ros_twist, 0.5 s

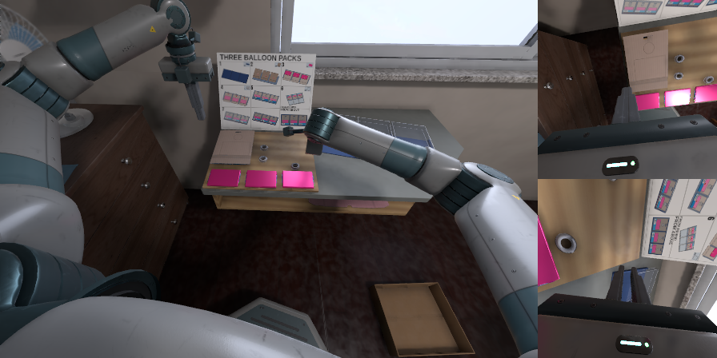R 741 47 75, 70 8 -71, 70 8 71, 16. L 610 412 185, 0 0 -100, 26 -96 0, 0. Base. Head 18 50. Camera 129 25 545, 61 19 -77, 30 -95 0

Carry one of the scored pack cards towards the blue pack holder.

right_twist: {linear: {x: -0.160, y: 0.171, z: 0.005}, angular: {x: 0.00, y: -0.01, z: 0.14}}
right_gripper: {position: 0.016}
left_twist: {linear: {x: 0.065, y: -0.105, z: -0.132}, angular: {x: 0.00, y: 0.00, z: 0.00}}
left_gripper: {position: 0.000}
cmd_vel: {linear: {x: 0.000, y: 0.000}, angular: {z: 0.000}}
head: {pan: 0.00, tilt: 0.00}
